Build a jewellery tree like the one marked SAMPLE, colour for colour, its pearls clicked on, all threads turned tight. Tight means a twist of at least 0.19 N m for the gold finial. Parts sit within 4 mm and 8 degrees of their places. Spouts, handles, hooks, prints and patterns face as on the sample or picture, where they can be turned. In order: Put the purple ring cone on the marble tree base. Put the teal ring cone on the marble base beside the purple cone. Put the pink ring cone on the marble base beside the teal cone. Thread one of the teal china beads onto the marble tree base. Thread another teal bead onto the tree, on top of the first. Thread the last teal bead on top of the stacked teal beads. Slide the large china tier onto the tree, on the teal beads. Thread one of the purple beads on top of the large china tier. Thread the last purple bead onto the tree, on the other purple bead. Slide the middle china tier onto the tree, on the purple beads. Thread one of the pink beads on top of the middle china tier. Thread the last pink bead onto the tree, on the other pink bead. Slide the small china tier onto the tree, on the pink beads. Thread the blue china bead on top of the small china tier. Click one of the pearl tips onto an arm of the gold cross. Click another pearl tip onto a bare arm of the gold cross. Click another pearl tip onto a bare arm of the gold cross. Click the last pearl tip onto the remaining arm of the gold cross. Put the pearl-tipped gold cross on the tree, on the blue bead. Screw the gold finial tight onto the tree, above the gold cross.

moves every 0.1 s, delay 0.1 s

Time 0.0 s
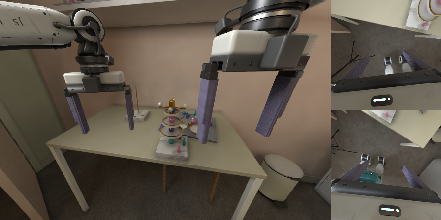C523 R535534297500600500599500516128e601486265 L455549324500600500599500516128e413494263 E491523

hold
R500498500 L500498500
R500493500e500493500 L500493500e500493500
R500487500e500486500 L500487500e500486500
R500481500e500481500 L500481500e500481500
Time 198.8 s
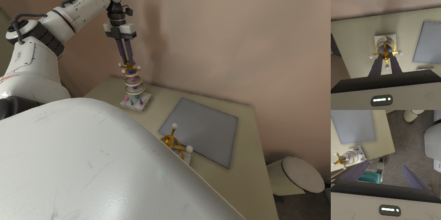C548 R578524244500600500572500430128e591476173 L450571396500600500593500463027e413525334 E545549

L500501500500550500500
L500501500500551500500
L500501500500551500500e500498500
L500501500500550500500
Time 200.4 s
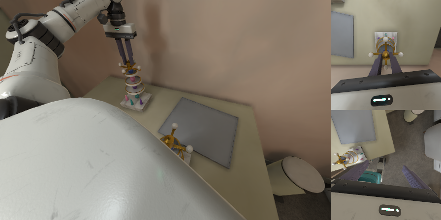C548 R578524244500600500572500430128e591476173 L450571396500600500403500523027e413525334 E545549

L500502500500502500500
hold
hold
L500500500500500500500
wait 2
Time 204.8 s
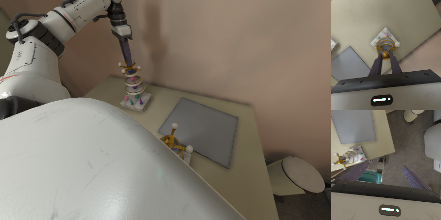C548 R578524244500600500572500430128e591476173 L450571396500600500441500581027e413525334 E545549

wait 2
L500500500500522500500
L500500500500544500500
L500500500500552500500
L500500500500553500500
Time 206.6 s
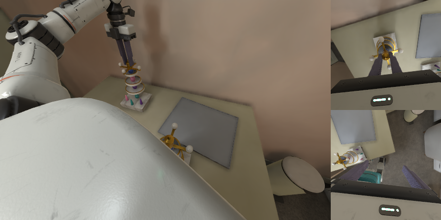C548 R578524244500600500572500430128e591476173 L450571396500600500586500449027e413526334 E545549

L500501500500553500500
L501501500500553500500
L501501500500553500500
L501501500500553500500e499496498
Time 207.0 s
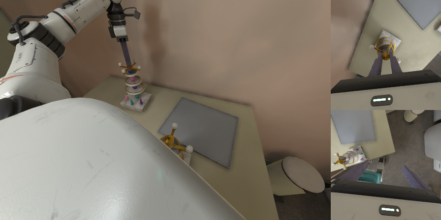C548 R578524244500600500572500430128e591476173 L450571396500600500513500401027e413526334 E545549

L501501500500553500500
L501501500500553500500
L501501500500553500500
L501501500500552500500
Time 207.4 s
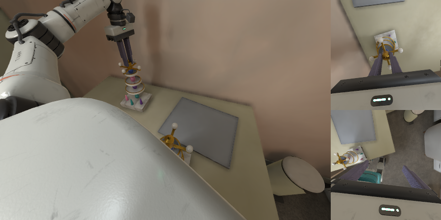C548 R578524244500600500572500430128e591476173 L450571396500600500446500416027e413525334 E545549

L500501500500552500500
L500501500500553500500
L500501500500553500500
L500501500500549500500
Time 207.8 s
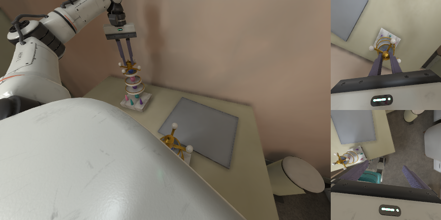C548 R578524244500600500572500430128e591476173 L450571396500600500402500480027e413526334 E545549

L500501500500531500500
hold
hold
hold
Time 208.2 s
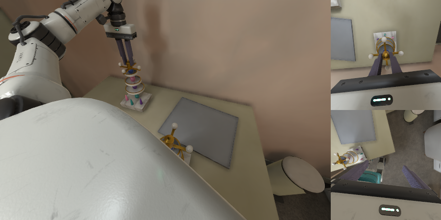C548 R578524244500600500572500430128e591476173 L450571396500600500404500527027e413526334 E545549

L500501500500500500510
hold
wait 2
L500500500
hold
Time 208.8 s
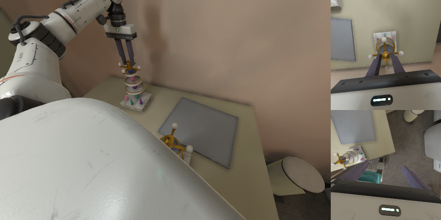C548 R578524244500600500572500430128e591476173 L450571396500600500404500527037e413526334 E545549

L500499500500488500500e499498499
L500500500500467500500
L500500500500452500500
L500500500500448500500
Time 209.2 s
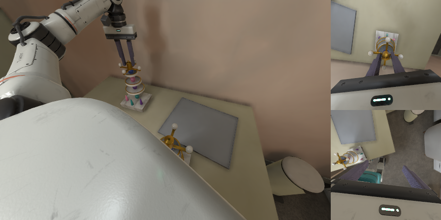C548 R578524244500600500572500430128e591476173 L450572396500600500400500494037e413526334 E545549

L500500500500447500500e499497498
L500500500500447500500
L500499500501447500500
L500500500500447500500
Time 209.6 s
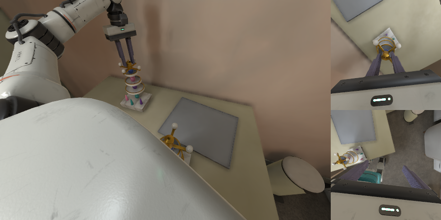C548 R578524244500600500572500430128e591476173 L450571396500600500435500424037e413525334 E545549

L500500500500448500500
L500501500500448500500
L500500500500447500500
L500500500500447500500
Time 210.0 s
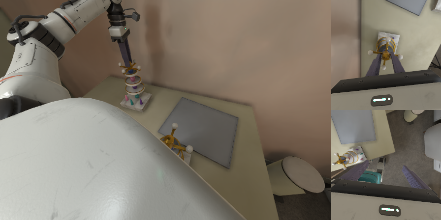C548 R578524244500600500572500430128e591476173 L450571396500600500509500400037e413526334 E545549

L500500500500447500500e501497501
L500500500500448500500
L501500500500448500500
L500500500500447500500
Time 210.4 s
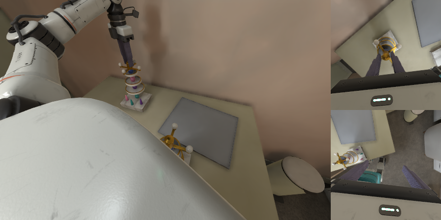C548 R578524244500600500572500430128e591476173 L450571396500600500577500437037e413526334 E545549

L500500500500447500500
L500500499500447499500
L500500500500447499500e499497499
L500500500500448500500
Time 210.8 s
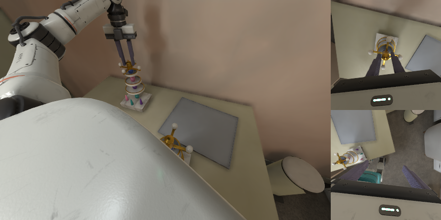C548 R578524244500600500572500430128e591476173 L450572396500600500598500522037e413526334 E545549

L500500500500448500500
L500501500500447500500
L500500500500447500500
L500499500500447500500
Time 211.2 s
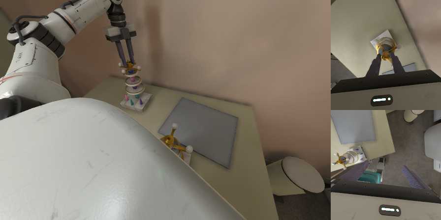C548 R578524244500600500572500430128e591476173 L450572396500600500561500580037e413526334 E545549

L500500500500447500500
L500500500500448499500e499498499
L500500500500448499500
L500500500500447500500
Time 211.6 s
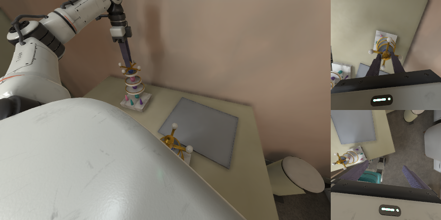C548 R578524244500600500572500430128e591476173 L450571396500600500476500597037e413526334 E545549

L500501500500459500464
L500500500500480500500
hold
hold
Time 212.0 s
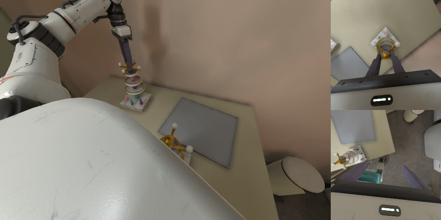C548 R578524244500600500572500430128e591476173 L450571396500600500441500581037e413526334 E545549

hold
hold
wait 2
L500500500500522500500
L500500500500545500500
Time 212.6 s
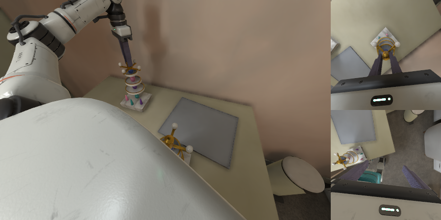C548 R578524244500600500572500430128e591476173 L450571396500600500441500581026e413526334 E545549

L500500500500552500500
L500500500500552500500e499496498
L500500500500553500500
L500500500500553500500
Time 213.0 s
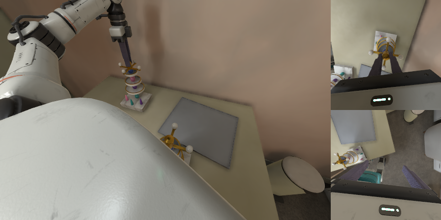C548 R578524244500600500572500430128e591476173 L450571396500600500510500599026e413525334 E545549

L500500500500553500500
L500500500500553500500
L500500500500553500500
L500500500500552500500
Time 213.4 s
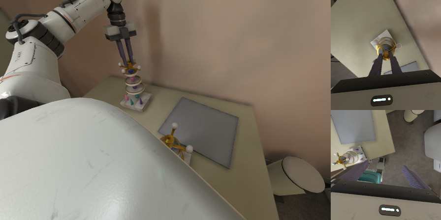C548 R578523244500600500572500430128e591476173 L450571395500600500585500553026e413526334 E545549

L500500500500552500500
L500500500500553500500
L500500500500553500500e499497499
L500500500500553500500
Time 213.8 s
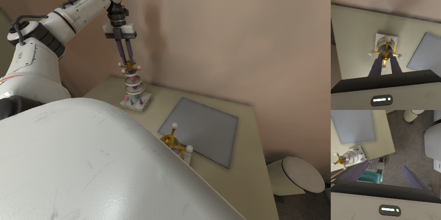C548 R578523244500600500572500430128e591476173 L450571395500600500599500487026e413526334 E545549

L500500500500553500500
L500500500500553500500
L500500500500553500500
L500500500500553500500
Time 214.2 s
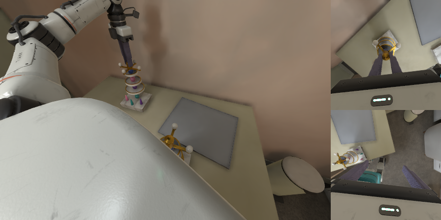C548 R578524244500600500572500430128e591476173 L450572395500600500559500419026e413526334 E545549

L500500500500552500500
L500500500500552500500e500498500
L500500500500553500500
L500500500500553500500
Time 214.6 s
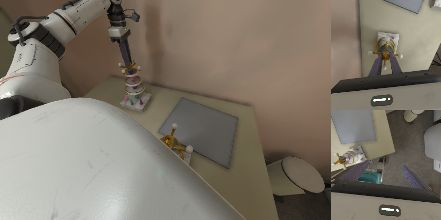C548 R578524244500600500572500430128e591476173 L450572396500600500484500401026e413526334 E545549

L500500500500553500500
L500500500500553500500
L500501500500553500500
L500501500500553500500e499497498
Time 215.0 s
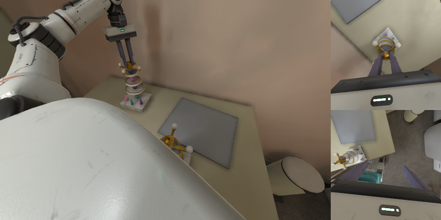C548 R578524244500600500572500430128e591476173 L450572396500600500418500443026e413527334 E545549

L500501500500553500500
L500501500500549500500
L500500500500530500500
L500500500500510500500
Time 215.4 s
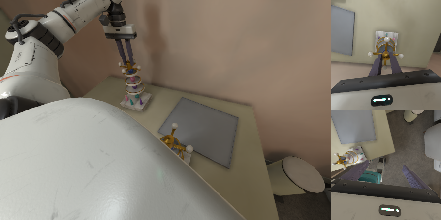C548 R578524244500600500572500430128e591476173 L450571396500600500402500518026e413525334 E545549

hold
L500500500500500500500
L500500500500500500510
hold
hold
